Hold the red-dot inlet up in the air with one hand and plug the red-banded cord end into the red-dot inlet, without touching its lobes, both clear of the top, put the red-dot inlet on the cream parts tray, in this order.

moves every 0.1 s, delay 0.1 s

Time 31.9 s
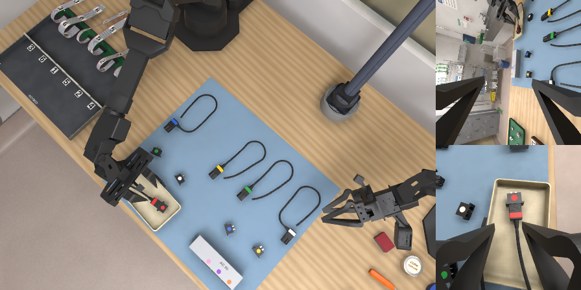C574 R455733285540588473442502419038 L555694268411538473530591530066

R495425538
R497431540
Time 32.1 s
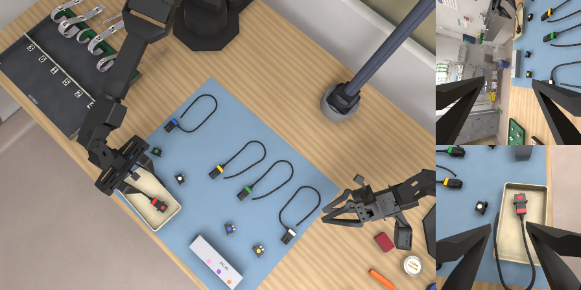C574 R454724290540588473442501419053 L555694268411538473530591530066

R498437538
R500446534
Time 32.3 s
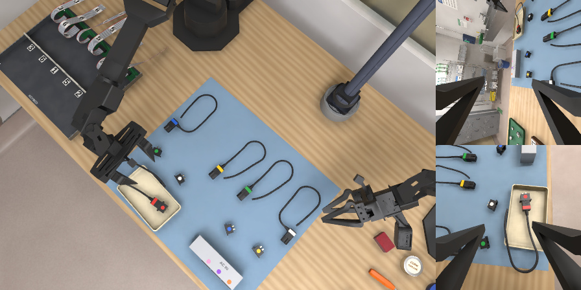C574 R453717297540588473442501419066 L555694268411538473530591530066

R501455527
R501465518
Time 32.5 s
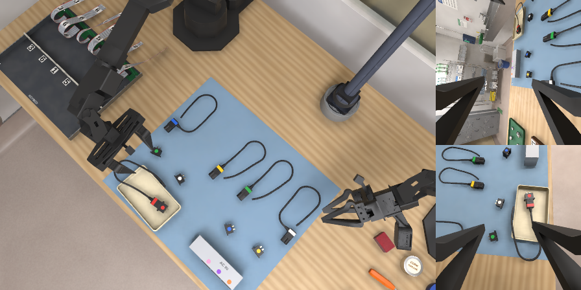C574 R453711302540588473442501419066 L555694268411538473530591530066

hold
hold
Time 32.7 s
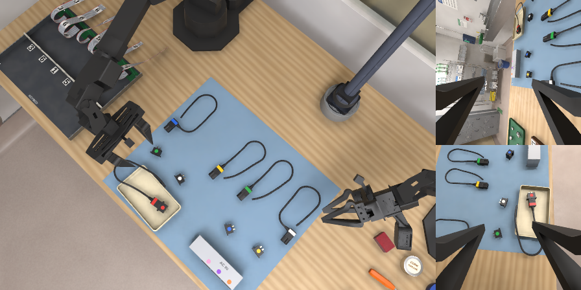C574 R454709304540588472442501419066 L555694268411538473530591530066

hold
hold
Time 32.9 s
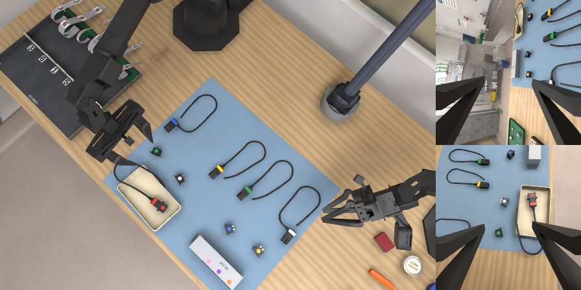C574 R454709304540588473442501419066 L555694268411538473530591530066

R500480502
L501489499
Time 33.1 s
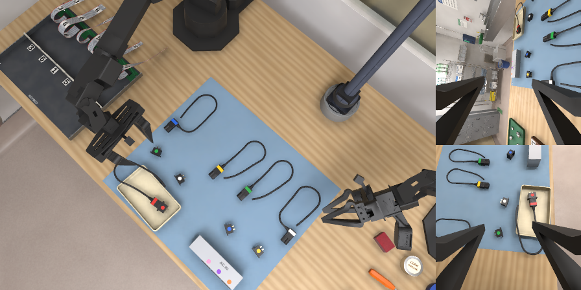C574 R454709305540588473442501419066 L555694268411538473530591530066

hold
hold
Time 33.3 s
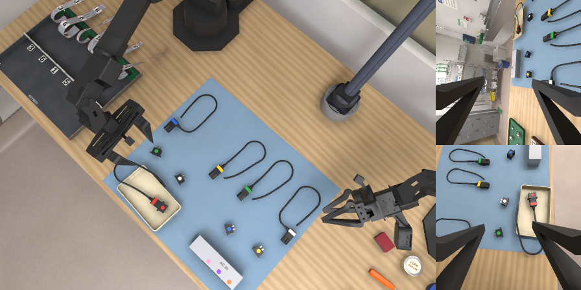C574 R454709305540588473442501419066 L555694268411538473530591530066

hold
hold
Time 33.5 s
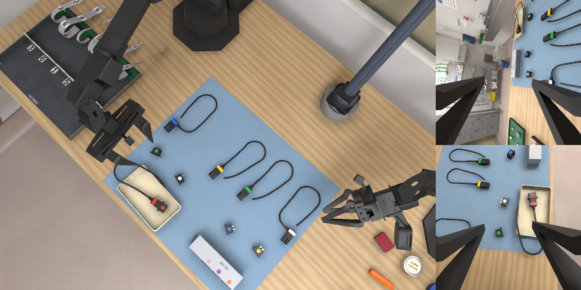C574 R454709305540588473442501419066 L555694268411538473530591530066

done
